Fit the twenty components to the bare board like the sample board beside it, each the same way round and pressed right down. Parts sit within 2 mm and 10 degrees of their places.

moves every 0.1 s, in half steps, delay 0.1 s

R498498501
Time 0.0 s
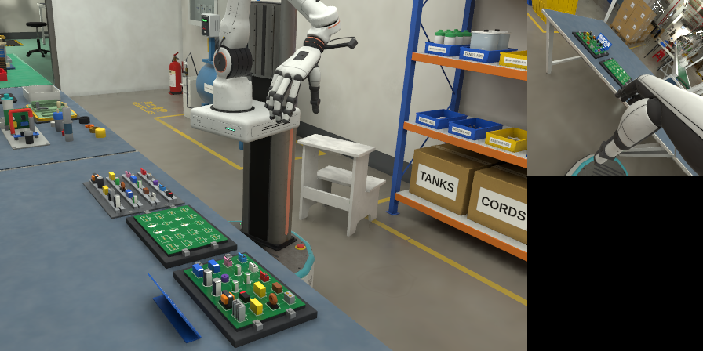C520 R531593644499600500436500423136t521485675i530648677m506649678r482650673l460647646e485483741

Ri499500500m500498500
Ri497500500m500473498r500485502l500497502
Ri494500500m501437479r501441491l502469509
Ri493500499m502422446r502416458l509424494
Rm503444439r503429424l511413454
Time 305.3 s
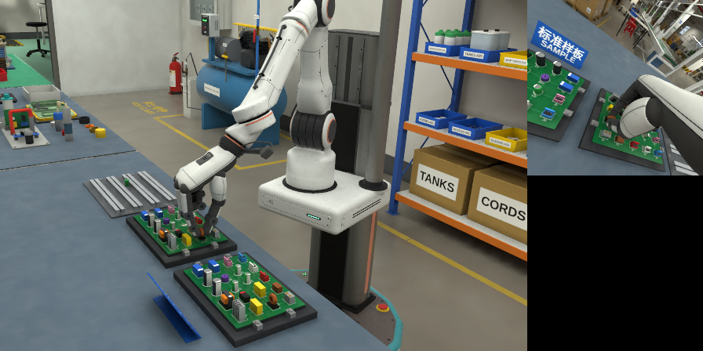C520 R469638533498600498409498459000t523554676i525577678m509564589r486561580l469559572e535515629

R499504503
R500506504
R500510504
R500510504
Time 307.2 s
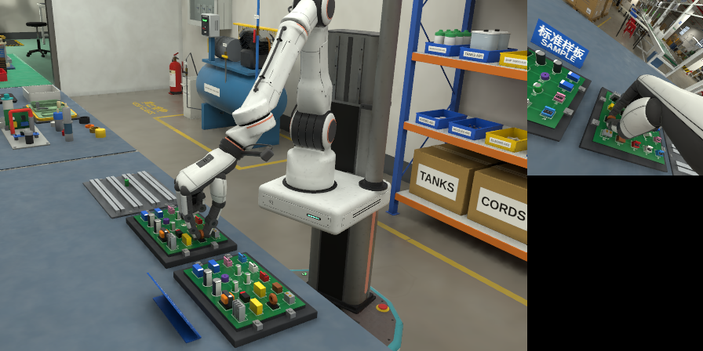C520 R469639533498600497409497459000t522553677i525579679m509564589r486561580l469559572e535515628

R499494503t500498500i500502500
R499488503t501498500i500502500
R501476502t500492500i498510499m500499506r500497504l501498503
R499470503t500487500i498514499r500495505l501496505
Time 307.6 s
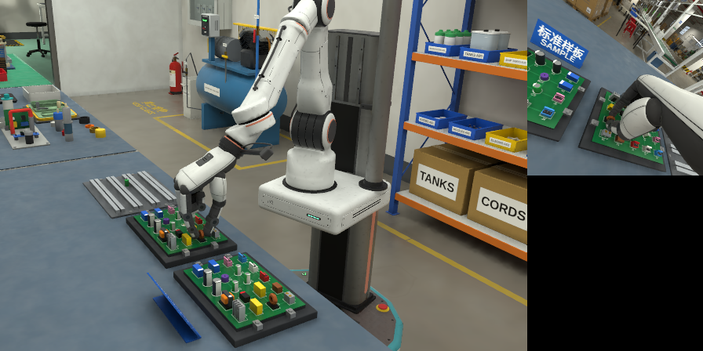C520 R469637533498600498409498459001t523550677i525581679m509564589r486561580l469559572e536515630

R495474507500502500500t499484500i497517500m500498511r500498509l500499506
R488486519500508500500t499490500i498511500m500500506r500499505l500499504
R476494534500516500500t499495500m500501506r500500504
R463498553500522500500m500500503r500500503l501500502
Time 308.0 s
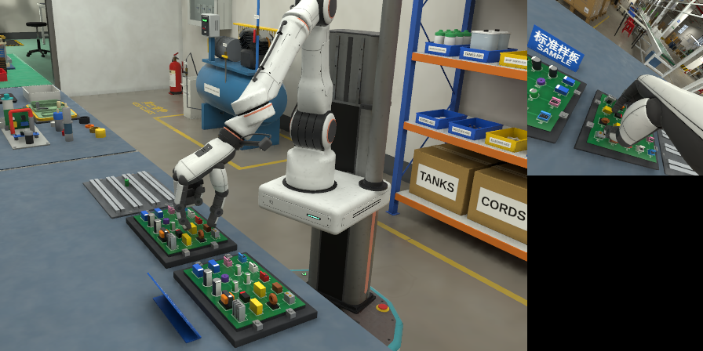C520 R467633535498600497407497463024t522535677i522598678m509562600r486557588l469556579e537514633

R453500571500530500500m500500503r500500503l501500502
R446500579500534500500m499500503r500500503l501500502
R442500584503536501500m499500503r500500503l500500502
R439500587503538501500r500500503l500500502
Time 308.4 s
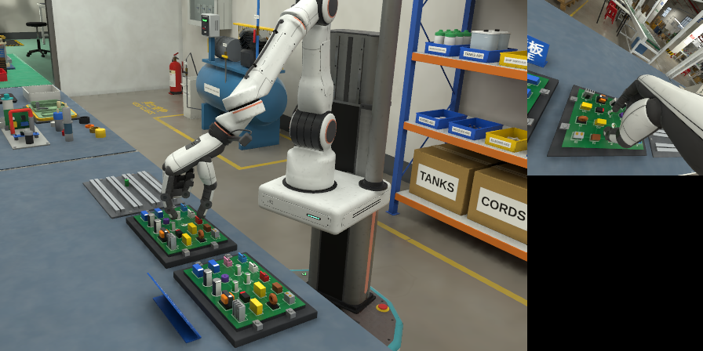C520 R456633550498600497401498484026t521534677i522599678m509562603r486557591l469556581e538514636

R439500587503540501500l500500502
R441500586503538501500m500500501l501500502
R441500586504538502500l501499502
R441500586504538502500
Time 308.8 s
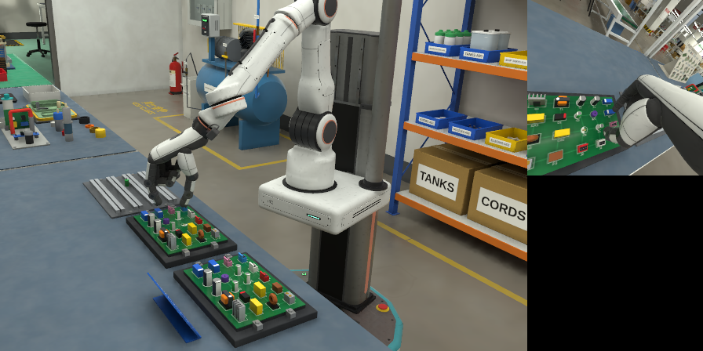C520 R443633569498600498401499513025t521534677i522599678m509562605r486557594l470556584e537514636

R440498585503538501500
R440498585503538501500
R440500585503538501500
R440500585504538502500
